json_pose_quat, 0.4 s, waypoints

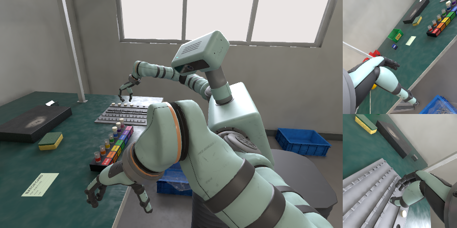R 662 -272 97, -2 0 -100, 100 9 -2, 27, tips 13 20 105, 20 59 105, 5 59 106. L 355 434 194, 0 0 -100, -100 0 0, 81, tips 13 10 103, 18 -89 104, 3 -90 105. Base. Camera 224 648 494, 17 -88 -44, -98 -19 1
{"right": {"position": [0.662, -0.272, 0.097], "rotation": [0.007, -0.676, -0.737, 0.007], "gripper": 0.027, "thumb": [0.013, 0.020, 0.105], "index": [0.020, 0.059, 0.105], "middle": [0.005, 0.059, 0.106]}, "left": {"position": [0.355, 0.434, 0.194], "rotation": [0.001, 0.707, -0.708, 0.001], "gripper": 0.081, "thumb": [0.013, 0.010, 0.103], "index": [0.018, -0.089, 0.104], "middle": [0.003, -0.090, 0.105]}, "base": [0.000, 0.000, 0.000]}

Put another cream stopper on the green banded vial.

{"right": {"position": [0.678, -0.368, 0.060], "rotation": [0.000, -0.733, -0.680, 0.003], "thumb": [0.012, 0.020, 0.105]}, "left": {"rotation": [0.001, 0.707, -0.707, 0.000]}}
